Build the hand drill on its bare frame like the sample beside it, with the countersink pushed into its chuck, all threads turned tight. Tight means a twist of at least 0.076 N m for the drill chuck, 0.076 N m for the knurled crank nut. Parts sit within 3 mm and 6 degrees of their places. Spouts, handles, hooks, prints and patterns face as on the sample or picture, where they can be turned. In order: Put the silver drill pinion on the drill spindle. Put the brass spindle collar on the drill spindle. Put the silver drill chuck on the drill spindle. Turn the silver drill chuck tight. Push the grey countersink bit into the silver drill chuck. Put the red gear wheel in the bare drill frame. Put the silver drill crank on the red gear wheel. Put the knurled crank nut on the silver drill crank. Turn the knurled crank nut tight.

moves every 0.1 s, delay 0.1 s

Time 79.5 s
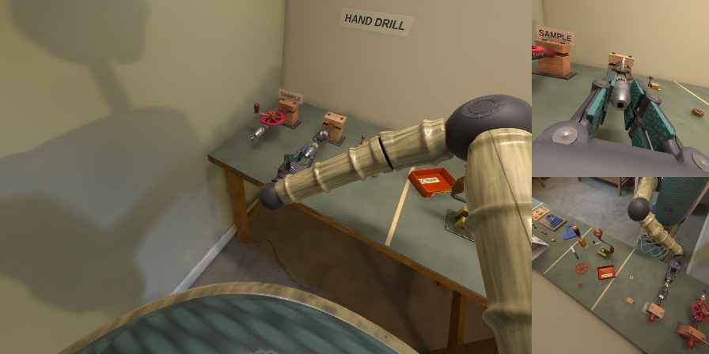C548 R538634400557499582581521445022e595557327

R499500500528499542500e499499500
R499500500528499542500e500500500
R499500500528499542500e500500500
R499500500529499542500e500500500
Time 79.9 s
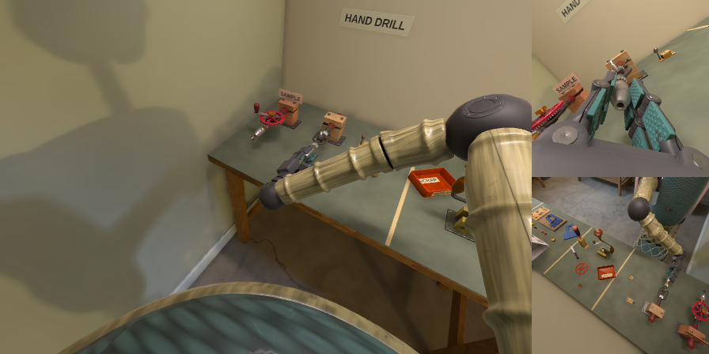C548 R538633400557499582546583469022e595557327

R499500500529500542500e500499500
R499500500528500542500e500499500
R499500500528499542500e499498500
R499500499527499540500e499499500
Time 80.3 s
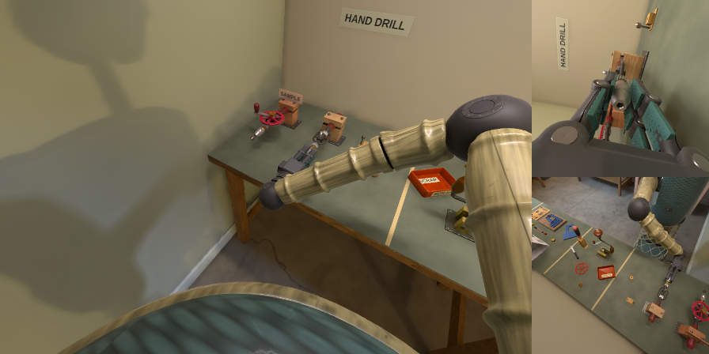C548 R538633400557499582485598511022e595557327

R499500499518500526500e500500500
R499500499506500510500
hold
hold
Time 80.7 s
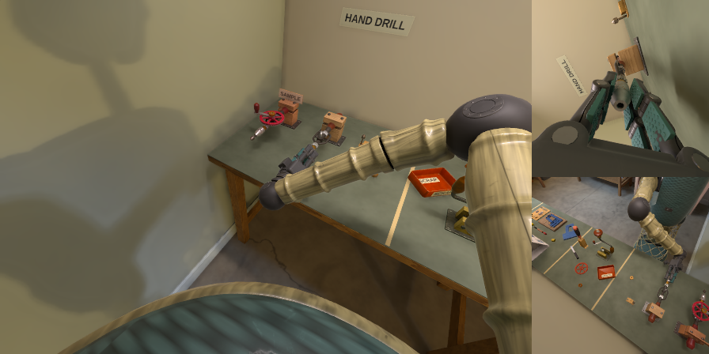C548 R538633400557500582449579535022e595557327

R499500499499500499510e495494501
R499500499497500496500e487485502
R499500500490500485500e474471503
R500500500483500474500
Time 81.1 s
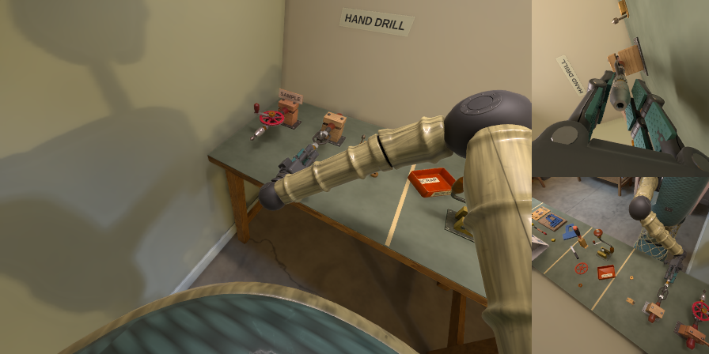C548 R538634400557500582451580534033e592554328

R500499500478500468500
R499499500474501464500e461467500
R500499500473501461500
R500500500474500462500e466477498
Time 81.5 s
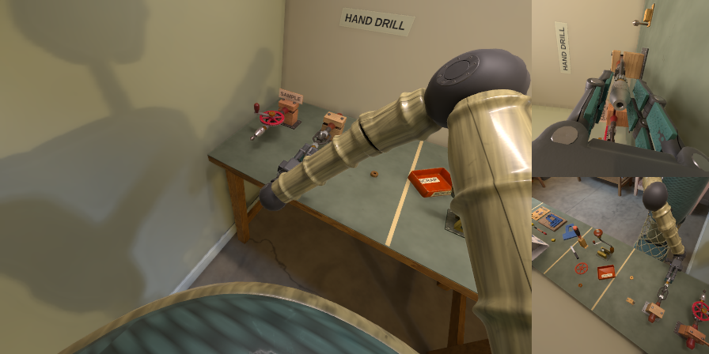C548 R538633400556499583494600505033e576539329

R499499500475501464500e470481497
R501500500475501465500e471484497
R500499499476501464500e484491498
R499500499476500464500e498499500
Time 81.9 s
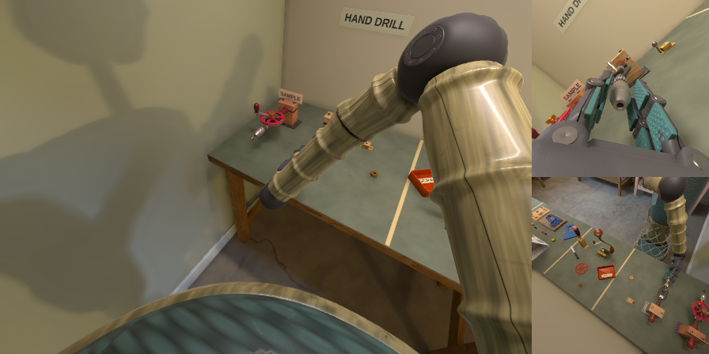C548 R538633400556499583548582468033e560530327

R500500500475500465500e503501500
R500499500475501464500e503501500
R499499500476500464500e499500500
R500500500476500464500e497499500
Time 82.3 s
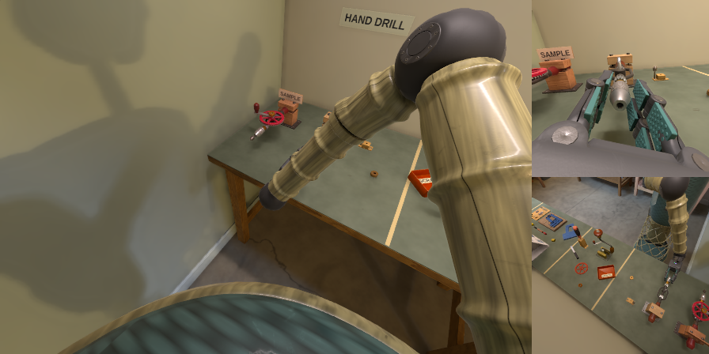C548 R538633400556499583579528446033e560529327

R500500500476500464500e499500500
R500500500476500464500e502501500
R500500500475500464500e502501500
R500500500475500464500e499499500
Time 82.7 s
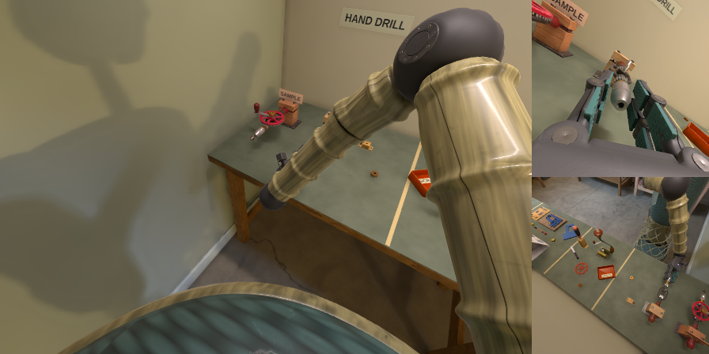C548 R538633400556499583577464448033e560529327

R500499500476500464500e497499500
R500499500476500464500e500500500
R500500500476500464500e502501500
R500500500476500464500e502501500
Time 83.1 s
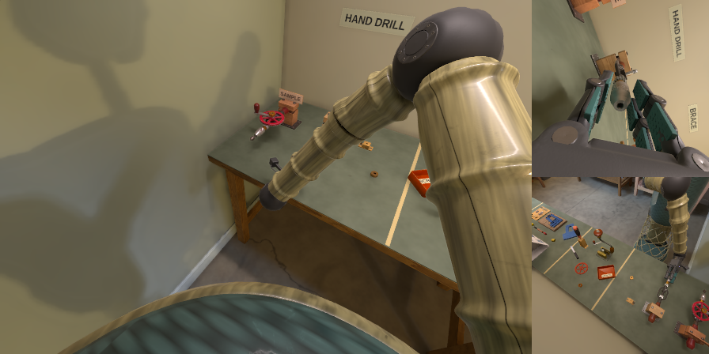C548 R538633400556499583541414471033e560529327

R500500499476500465500e501501500
R500500499483501475500e496498500
R500500500492500488484
hold
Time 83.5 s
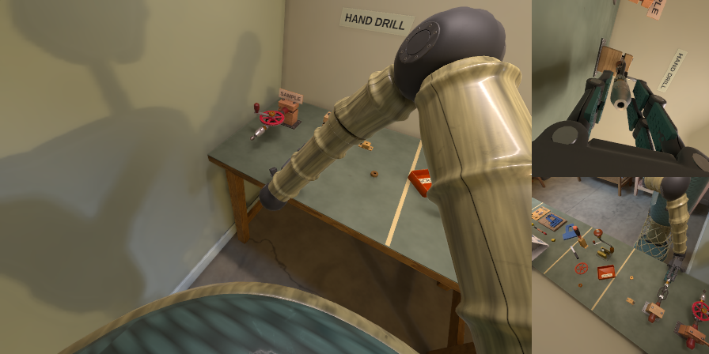C548 R538634400556500583495400503033e559529327

R500499500502500502500
R500500500512500518500e522511502
R500500500522500534500e542523504
R500500500527500541500e549530504
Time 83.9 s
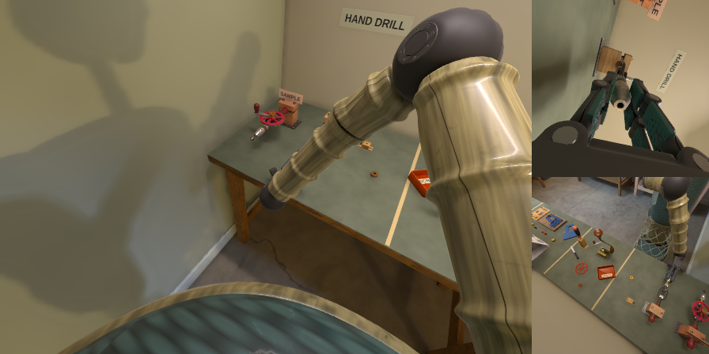C548 R538633400556499583503400497023e562530327

R500500500528500542500e549534502
R500500500529500543500e548537500
R499500500529500543500e547540498
R499500500529499543500
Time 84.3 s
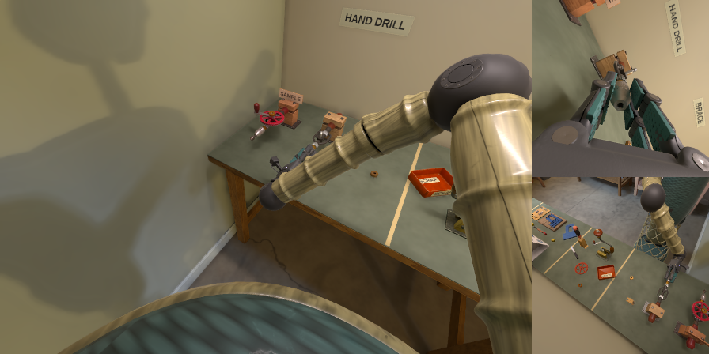C548 R538633400556499583559430459023e582544328

R499500500529499543500e527530497
R499500500528499543500e513515498
R499500500528499543500e504504499
R499500500528499542500e500501500
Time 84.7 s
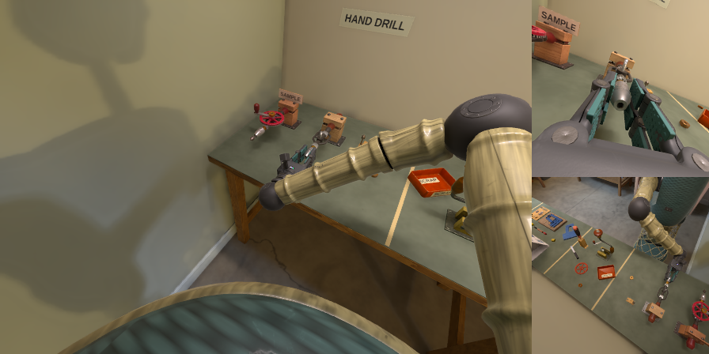C548 R538633400557499582582501443023e594557327

R499500500529499542500e500500500
R499500500529499542500e500499500
R499500500528499542500e499499500
R499500500529499542500e499499500
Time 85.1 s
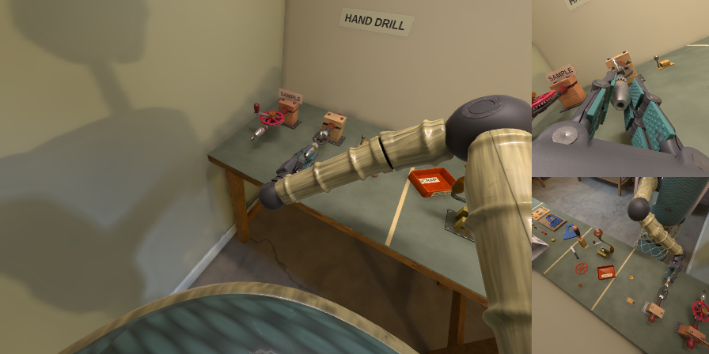C548 R538633400557499582558571460023e595557327

R499500500529499542500e500500500
R499500500528499542500e500500500
R499500500529499542500e500499500
R499500500529500542500e500499500
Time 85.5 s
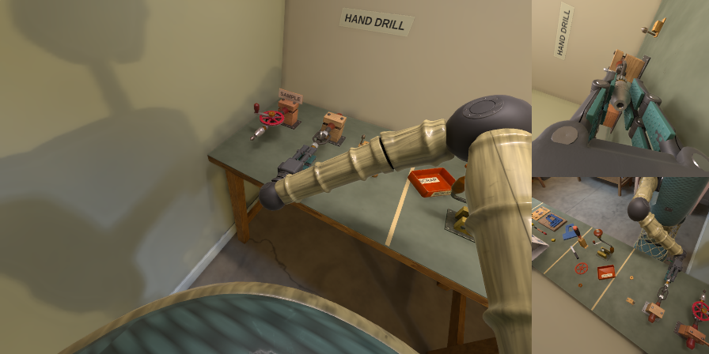C548 R538633400557500582501600500023e595557327

R499500500527500540500e500499500
R499500500517499526500e499499500
R499500499506499509500
hold
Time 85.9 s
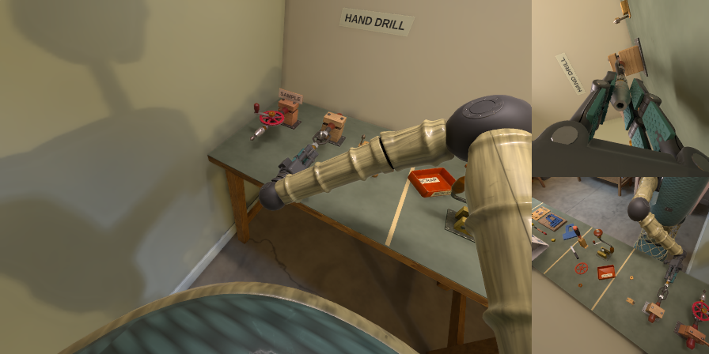C548 R538633400557499582450580535023e595557327

R499500499500500500500
hold
hold
hold
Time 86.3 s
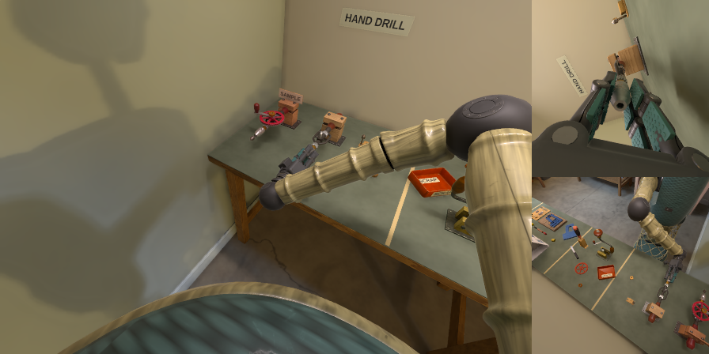C548 R538633400557499582449578536023e595557327

R499500499499500499510e495494501
R498500499497500496500e487484502
R498500500490500485500e474471503
R500499500483500475500
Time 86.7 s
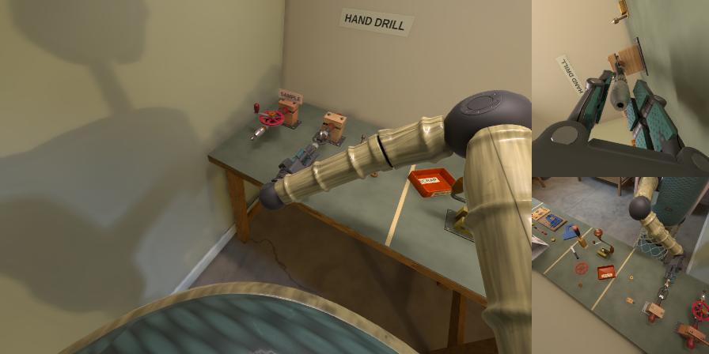C548 R538634400556499583451580534033e592554328

R500499500478500469500
R500500500475501464500e461466500
R500499500473501460500e457469499
R500499500474501462500e465476498
